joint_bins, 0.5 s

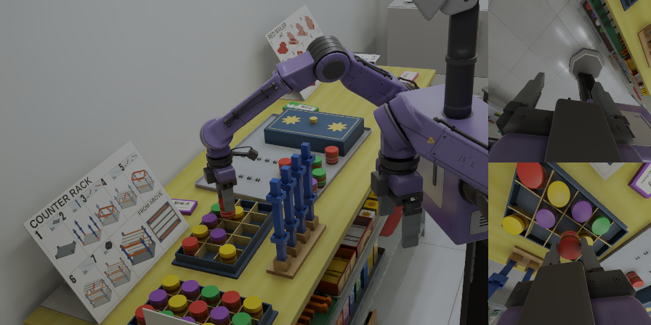R joints 136 -11 -11 83 37 -66 -1, 577 -242 117, 0 0 -100, 13 -99 0, 42. L joints 169 71 52 120 6 -145 105, 333 302 347, 0 0 -100, -1 -100 0, 94. Torso joints 740. Base. Camera 739 1169 1035, -14 -86 -49, -97 21 -11

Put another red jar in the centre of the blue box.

126 129 130 126 125 129 130 86 128 128 128 128 128 128 128 255 128 128 128 128
